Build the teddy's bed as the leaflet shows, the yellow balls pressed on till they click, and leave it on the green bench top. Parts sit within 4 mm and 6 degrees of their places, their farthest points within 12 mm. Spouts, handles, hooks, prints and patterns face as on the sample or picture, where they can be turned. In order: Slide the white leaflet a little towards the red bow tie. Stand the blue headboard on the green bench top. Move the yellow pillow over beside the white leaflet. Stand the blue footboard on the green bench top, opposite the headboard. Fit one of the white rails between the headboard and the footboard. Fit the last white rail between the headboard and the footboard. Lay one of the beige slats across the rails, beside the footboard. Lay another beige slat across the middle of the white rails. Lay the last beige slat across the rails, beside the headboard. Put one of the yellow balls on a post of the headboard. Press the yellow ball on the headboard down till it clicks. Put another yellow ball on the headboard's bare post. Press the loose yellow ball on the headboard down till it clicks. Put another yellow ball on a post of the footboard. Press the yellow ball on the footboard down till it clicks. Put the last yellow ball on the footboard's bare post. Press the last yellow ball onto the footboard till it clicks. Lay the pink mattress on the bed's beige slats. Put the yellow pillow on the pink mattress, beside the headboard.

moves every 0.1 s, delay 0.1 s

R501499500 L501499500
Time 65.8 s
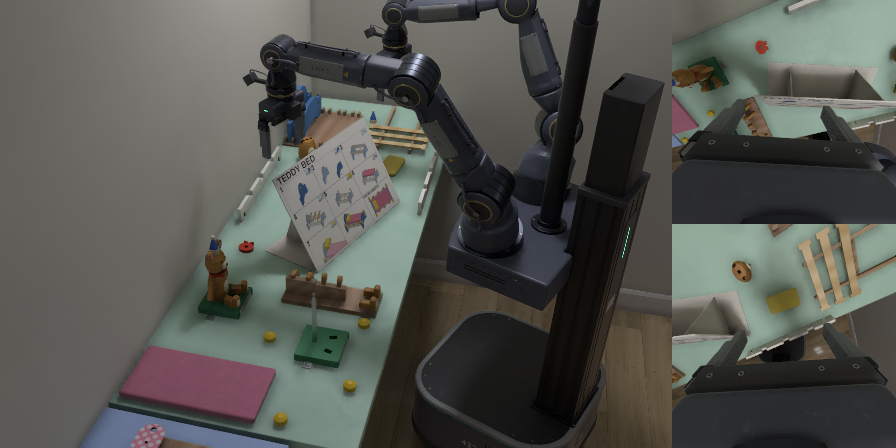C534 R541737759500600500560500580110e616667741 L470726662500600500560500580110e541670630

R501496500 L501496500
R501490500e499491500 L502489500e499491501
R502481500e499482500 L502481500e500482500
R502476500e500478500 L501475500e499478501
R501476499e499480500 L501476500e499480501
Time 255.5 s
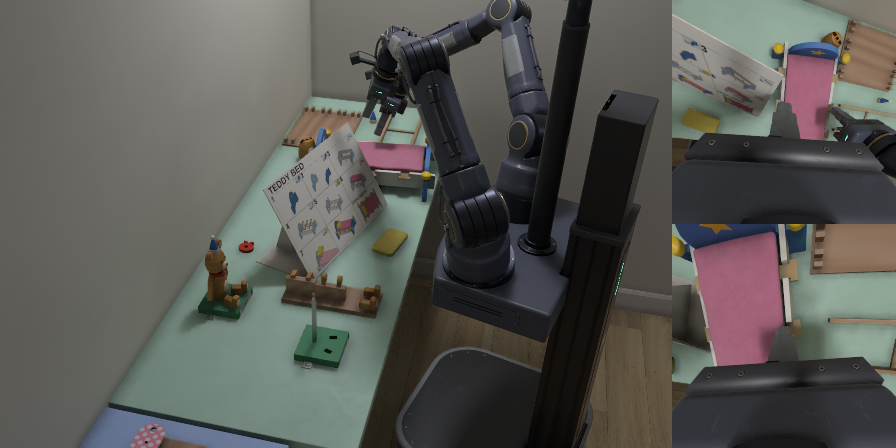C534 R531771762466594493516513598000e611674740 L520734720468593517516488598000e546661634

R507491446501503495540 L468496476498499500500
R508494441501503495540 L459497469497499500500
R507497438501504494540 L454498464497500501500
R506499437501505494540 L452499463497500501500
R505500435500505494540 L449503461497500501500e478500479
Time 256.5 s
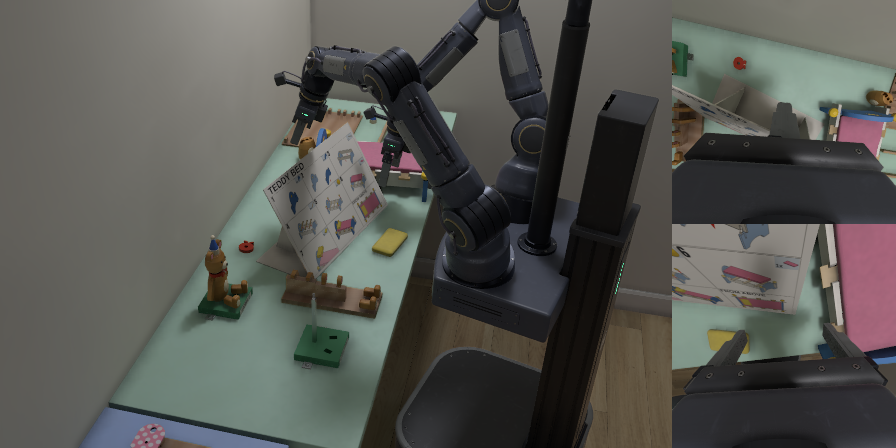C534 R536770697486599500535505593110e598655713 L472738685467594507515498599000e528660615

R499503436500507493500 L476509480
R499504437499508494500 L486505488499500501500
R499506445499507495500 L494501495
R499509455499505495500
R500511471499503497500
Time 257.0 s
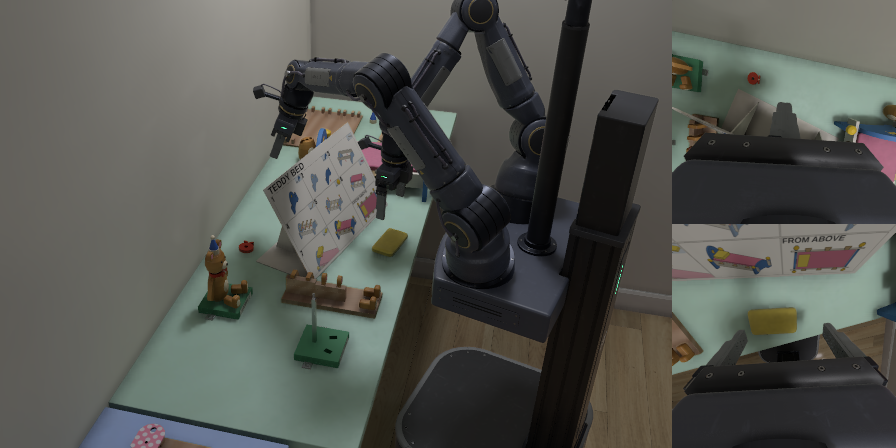C534 R535774663499600501548500588110e578657694 L462741678466594505515500599000e523662612

R500511487499502499500
R501506496
R501502499
hold
hold
hold
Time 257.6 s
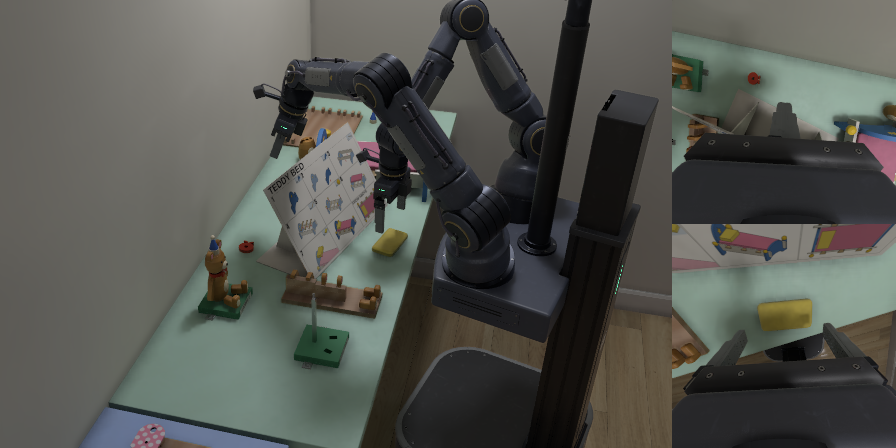C534 R535777660500600500550500587110e575659691 L462741678465594505515500599000e524662612

hold
R501500500
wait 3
R502506501
R502514501
R502521501500499500500
R502525501
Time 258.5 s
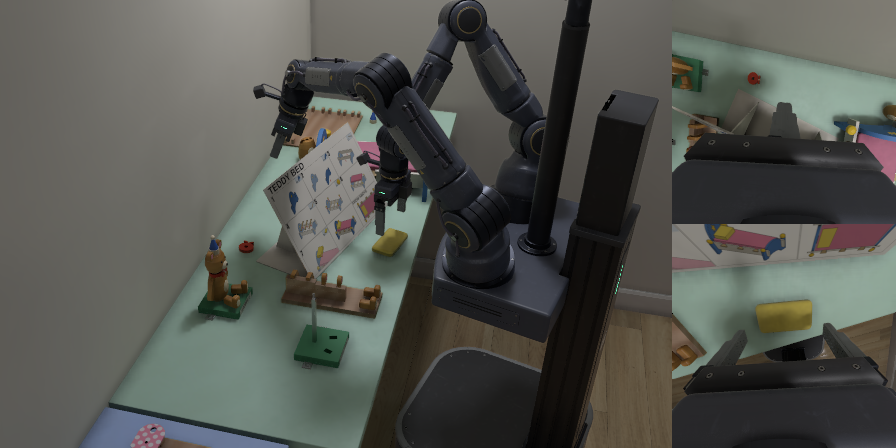C534 R535780660500600500550500587110e573660691 L462741678465594505515500599000e524662612

R501526500e482515495
R501525500e482515494
R501521500e485513494
R501516500
R501508500
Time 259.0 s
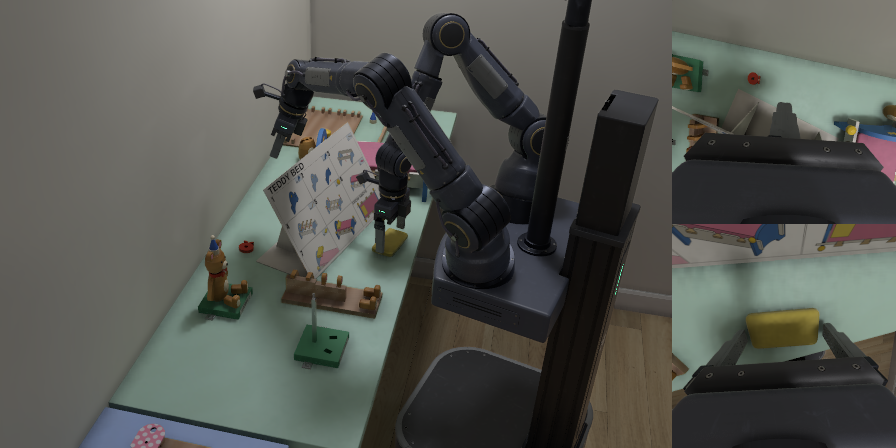C534 R535794660500600500549500587110e563668687 L462741678465594505515500599000e524662612

hold
hold
R501499500500500500491
hold
hold
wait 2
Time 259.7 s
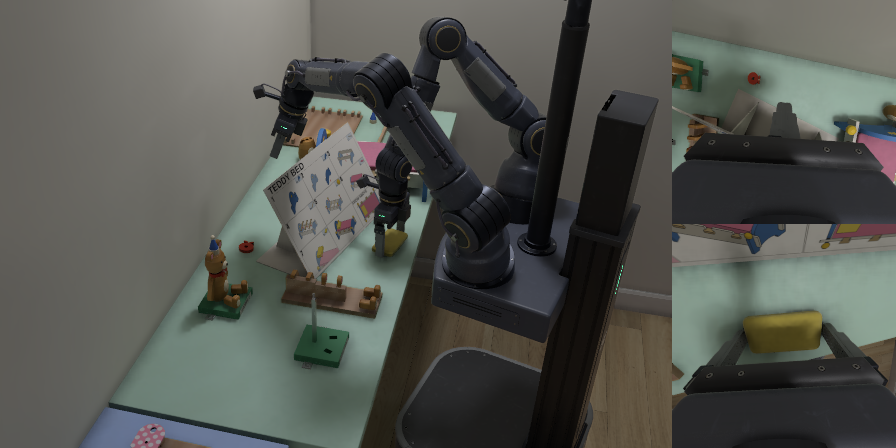C534 R535796660500600500549500587110e563668686 L462741678465594505515500599000e524662612

hold
hold
hold
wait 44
R500494500
R500486501
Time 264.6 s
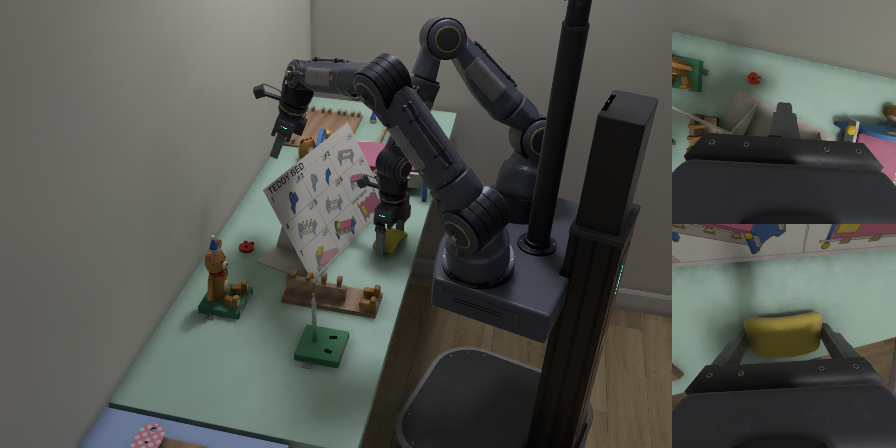C534 R535795660500600500549500587101e563668687 L462741678466594505515500599000e524662612

R499477506
R499470512500499500500
R496465521500497500500
R494463528501497500500
R493461534500496500500
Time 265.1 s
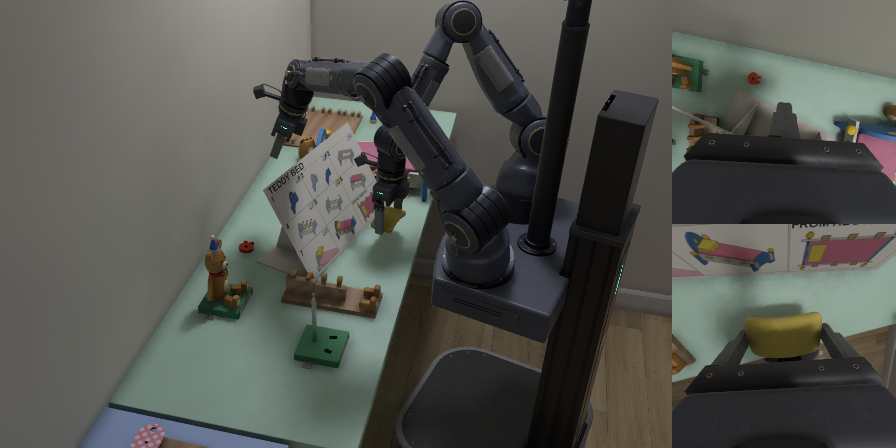C534 R533779669500600500546500589101e575660697 L462741678465594505515500599000e524662612

R492459538500496500500
R491458541500496500500
R491457542501495500500
R490457543501495500500
R490458542500495500500
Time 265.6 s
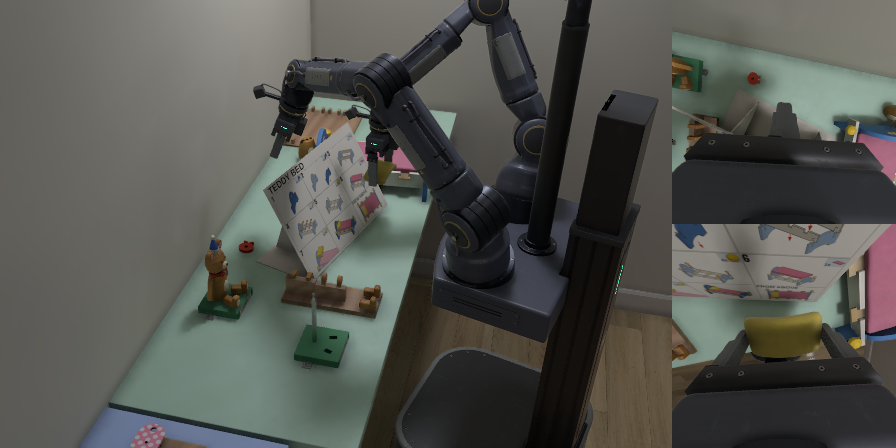C534 R529758689500600500539500592101e590656707 L462741678465594505515500599000e524662612

R489458543500495500500
R488459543500495500500
R486462544500495500500
R484467546501494500500
R480478549501494500500
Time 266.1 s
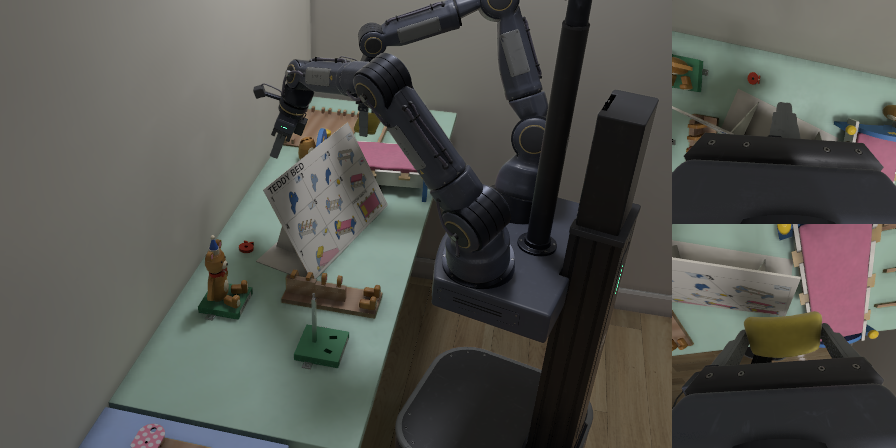C534 R522736713500600500530501595101e598655713 L462741678465594505515500599000e524662612

R476487551500494500500
R474499548500494500500
R474510545501494500500
R477523538501495500500e471530517
R482533529501497500500
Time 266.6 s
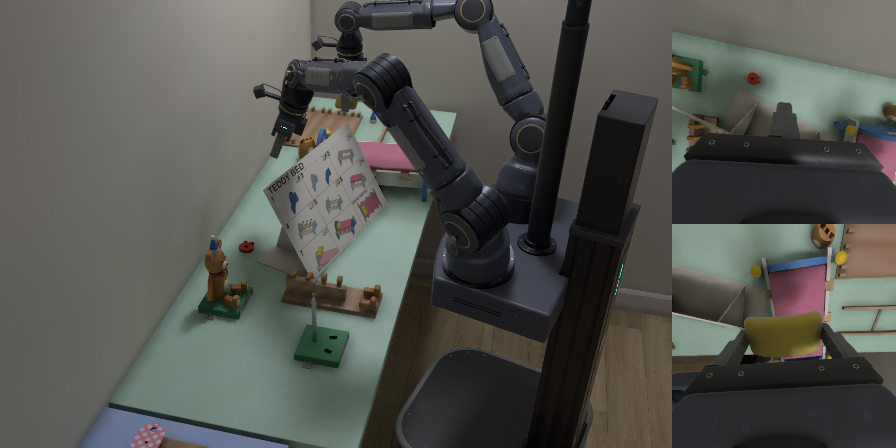C534 R509735739500600500519500598101e586665720 L462741678465594505515500599000e524662612

R486546523501498500500
R490552515501498501500
R494551509
R498544504
R500530501500500500500
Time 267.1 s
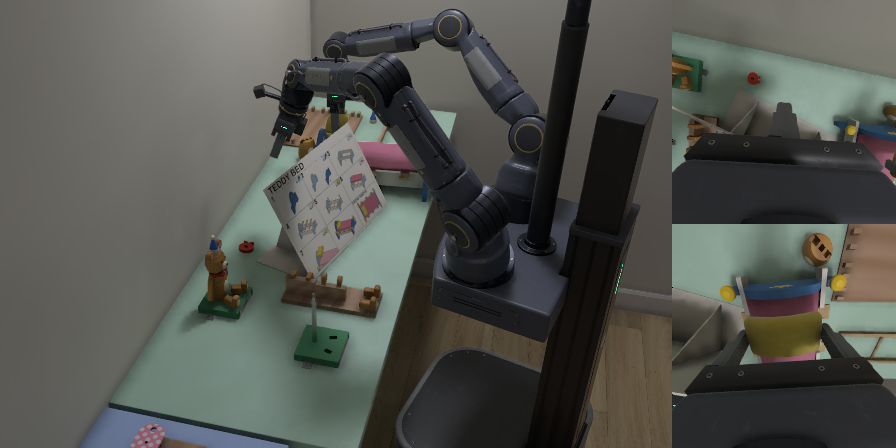C534 R502760749500600500515500599101e575679727 L462741678465594505515500599000e524662612

R501518499
R500508498
hold
hold
hold
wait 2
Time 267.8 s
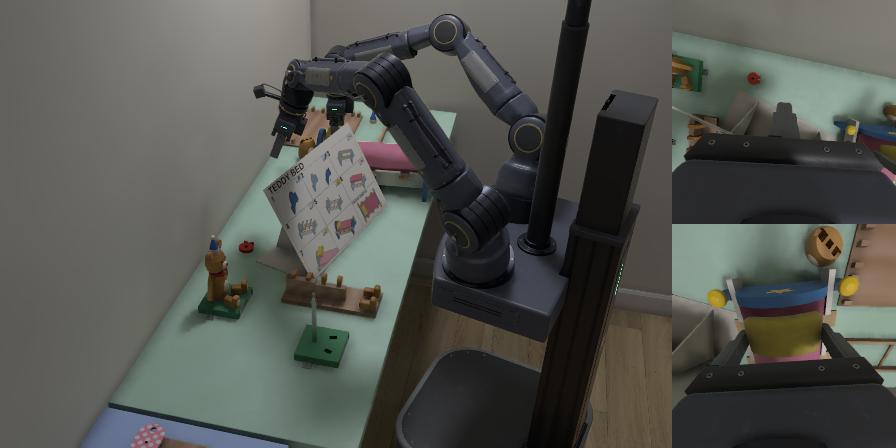C534 R502767749501600500515500599101e573683728 L462741678465594505515500599000e524662612

R501498499
hold
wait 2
R500504499
R500509499
R501512500
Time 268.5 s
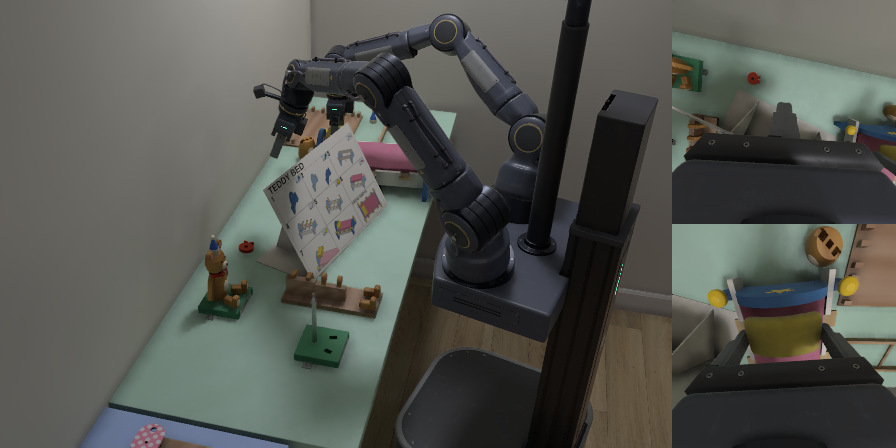C534 R502768749501600500515500599101e573683728 L462741678465594505515500599000e524662612

R501512500
R501512500
R501511500
R501507500
R501503499
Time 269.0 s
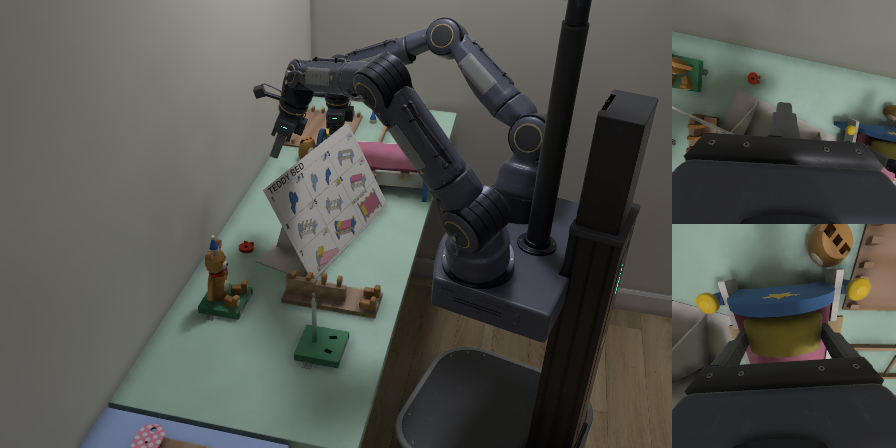C534 R502775749501600500515500599101e572686729 L462741678465594505515500599000e524662612

R501500499
hold
hold
R501499499500500500508
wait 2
R500499500
hold
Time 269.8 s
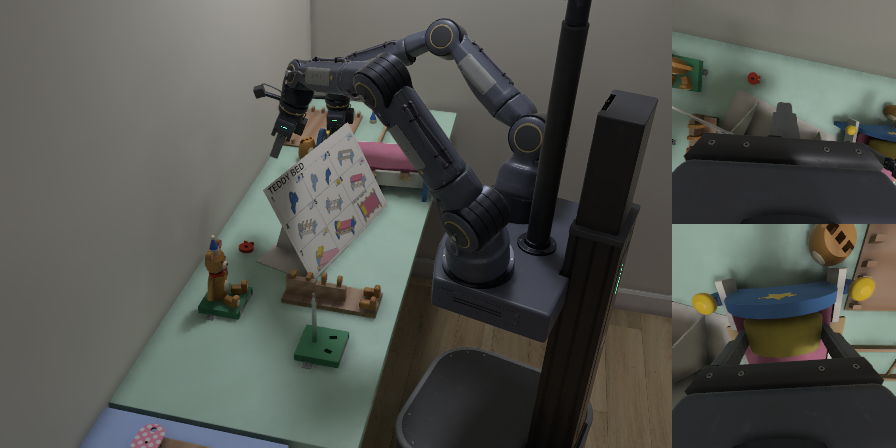C534 R502776749501600500515500599107e572686729 L462741678465594505515500599000e524662612

hold
hold
R501499499
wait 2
R501493499 L501500499500500500540
R501486499
R500478499
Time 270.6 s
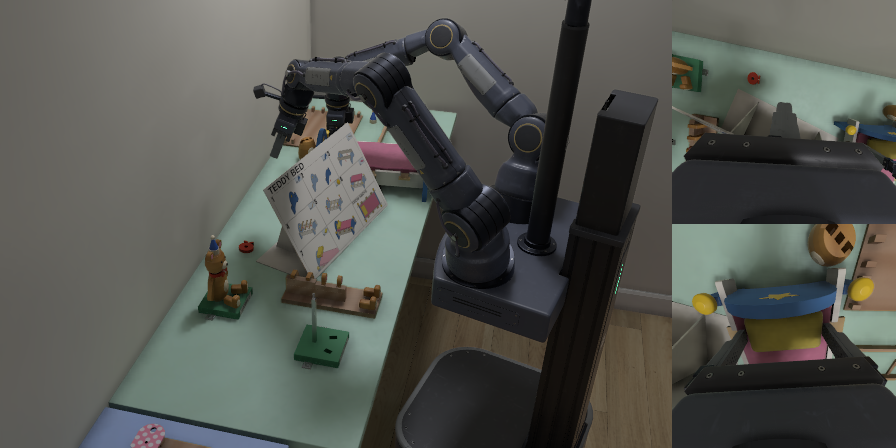C534 R502775749501600500515500599109e572686729 L462741678466594505515500599000e524662612

R501473500
R505470501
R510469502
R517470505
R521472507
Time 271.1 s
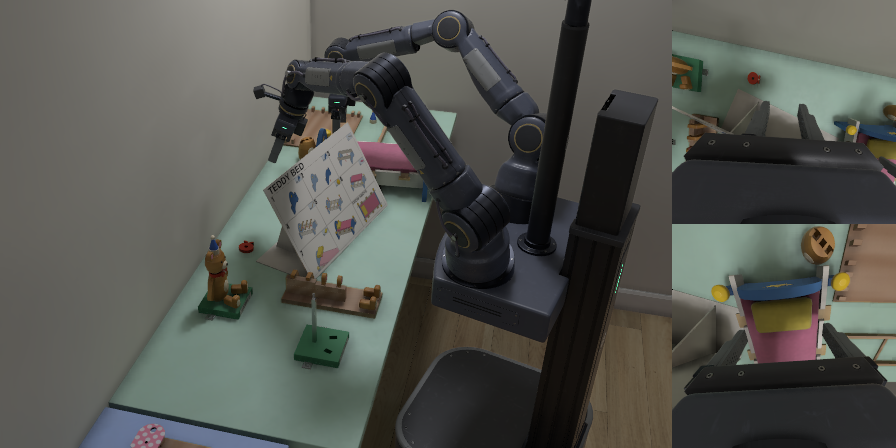C534 R505759750500600500515500599109e578677728 L462741678466594505515500599040e524662612

R517479505e517490503
R511486503
R505493502500500500500 L500499499
hold
hold
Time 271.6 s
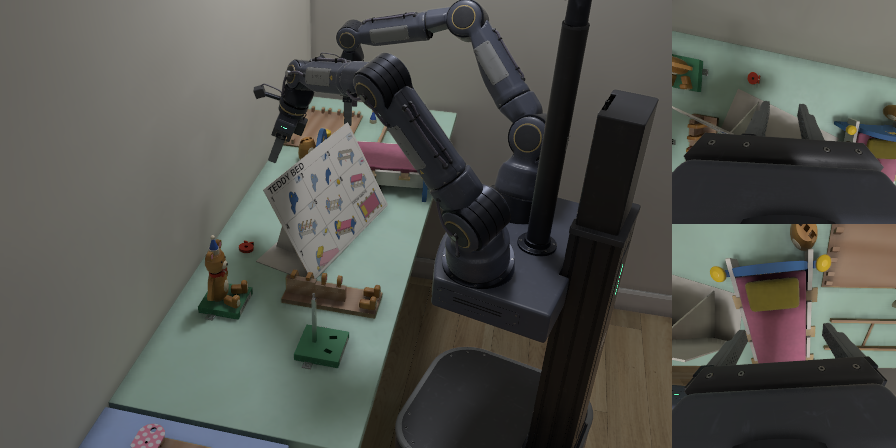C534 R511751753500600500515500599109e584673728 L462741678466594505515500599040e524662612

hold
hold
hold
hold
R501499499
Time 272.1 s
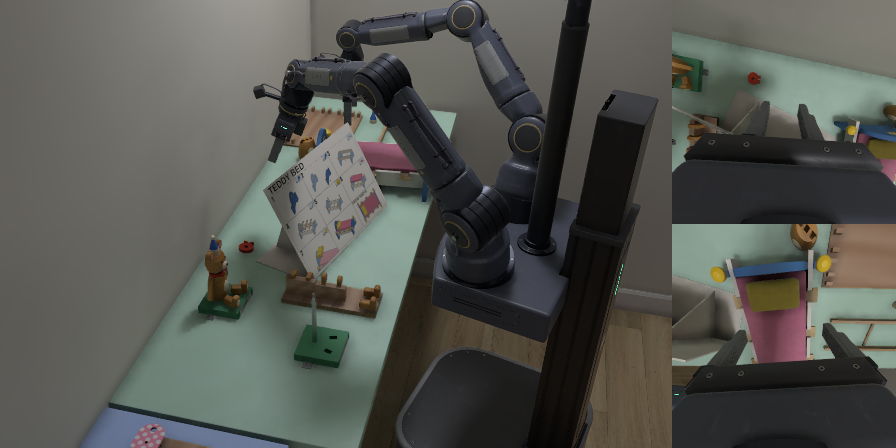C534 R511751753500600500515500599109e584673728 L462741678466594505515500599040e524662612

hold
hold
hold
hold
hold
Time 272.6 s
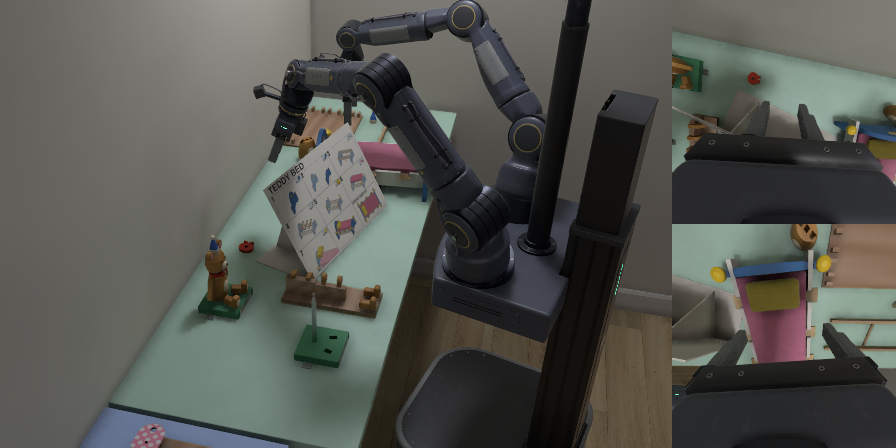C534 R511751753500600500515500599109e584673728 L462741678466594505515500599040e524662612

done
